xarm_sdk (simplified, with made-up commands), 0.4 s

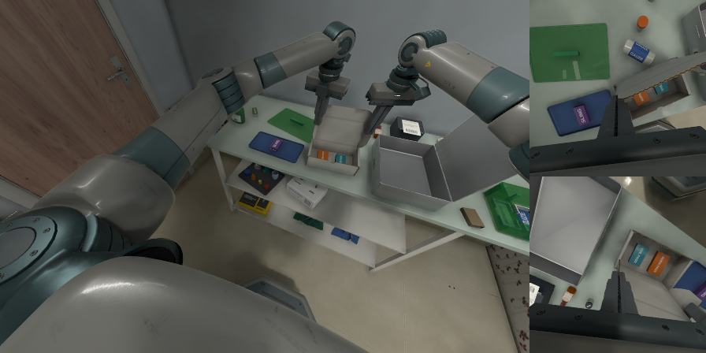R 772 -102 864, 8 4 -100, -38 92 0, 2. L 753 84 865, 8 -2 -100, -19 -98 0, 2. Base. Camera 126 31 1268, 57 25 -78, 41 -91 0
right.set_servo_cartesian([772.1, -101.6, 863.7, 179.7, 5.1, -157.7])
right.set_gripper_position(13)
left.set_servo_cartesian([753.2, 83.7, 865.4, 180.0, -4.9, -11.1])
left.set_gripper_position(13)
base.move(0.0, 0.0, 0.0)

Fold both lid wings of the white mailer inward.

right.set_servo_cartesian([763.2, -98.1, 861.4, 179.8, 8.7, -175.7])
right.set_gripper_position(19)
left.set_servo_cartesian([745.8, 78.4, 863.2, 179.8, -8.6, 6.6])
left.set_gripper_position(19)
